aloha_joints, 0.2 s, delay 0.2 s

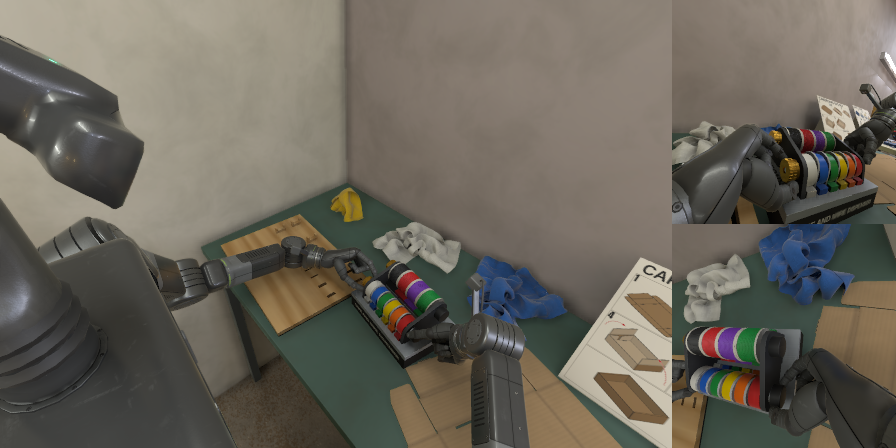R joints 40 14 -44 78 56 -72 74, 490 33 76, -36 77 -53, 74 -12 -66, 19, tips 15 22 124, 16 68 125, 7 45 63, -10 43 56, -22 42 51. L joints 19 34 -18 64 131 -53 -51, 513 230 75, 10 -89 -45, -88 13 -45, 19, tips 15 -23 124, 15 -69 126, 7 -45 63, -10 -42 56, -22 -42 51. Torso joints 380. Base. Camera 71 -235 741, 48 64 -60, 79 -61 -3
[0.324, 0.601, -0.311, 1.120, 2.294, -0.926, -0.893, 0.20, 0.015, -0.023, 0.124, 0.015, -0.069, 0.126, 0.007, -0.045, 0.063, -0.010, -0.042, 0.056, -0.022, -0.042, 0.051, 0.702, 0.246, -0.760, 1.361, 0.986, -1.261, 1.298, 0.20, 0.015, 0.022, 0.124, 0.016, 0.068, 0.125, 0.007, 0.045, 0.063, -0.010, 0.043, 0.056, -0.022, 0.042, 0.051, 0.380, 0.000, 0.000, 0.000]

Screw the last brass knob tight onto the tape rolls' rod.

[0.646, 0.777, -0.763, 1.139, 2.000, -0.947, 0.069, 0.24, 0.015, -0.021, 0.124, 0.015, -0.073, 0.126, 0.007, -0.045, 0.064, -0.010, -0.043, 0.056, -0.021, -0.041, 0.051, 0.443, 0.339, -0.836, 1.725, 0.266, -0.829, 1.374, 0.26, 0.015, 0.019, 0.124, 0.016, 0.071, 0.125, 0.007, 0.045, 0.063, -0.010, 0.044, 0.055, -0.021, 0.041, 0.052, 0.379, 0.000, 0.000, -0.001]
